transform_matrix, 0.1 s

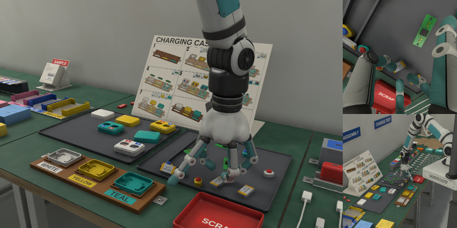R 562 -23 30, 0 0 -100, 15 -99 0, 31, tips 0 -23 132, 109 -35 133, 14 19 132, -14 19 133, -113 -37 129. Base. Camera 136 -395 370, 57 74 -35, 79 -61 2
matrix: 0.989 0.150 -0.003 0.562 0.150 -0.989 -0.004 -0.023 -0.004 0.003 -1.000 0.030; gripper: 0.031; thumb: 0.000 -0.023 0.132; index: 0.109 -0.035 0.133; middle: 0.014 0.019 0.132; ring: -0.014 0.019 0.133; little: -0.113 -0.037 0.129
base: 0.000 0.000 0.000

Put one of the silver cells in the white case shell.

matrix: 0.988 0.152 -0.003 0.562 0.152 -0.988 -0.004 -0.023 -0.003 0.004 -1.000 0.028; index: 0.113 -0.037 0.129; ring: -0.013 0.019 0.133; little: -0.113 -0.036 0.129
